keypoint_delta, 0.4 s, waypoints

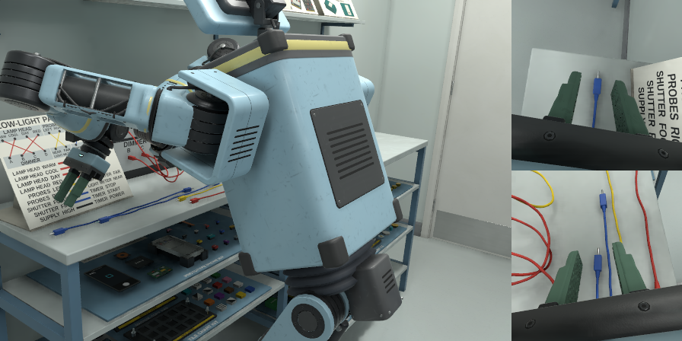R -192 404 1435, 37 67 65, 86 1 -50, 36. L -432 401 1102, -41 79 -46, -75 0 66, 36. Base. Camera 1338, 1 27 96, 100 -5 0

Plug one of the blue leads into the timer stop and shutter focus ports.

R484534512515502495510502486 L485537512507500486514500494 B500499500
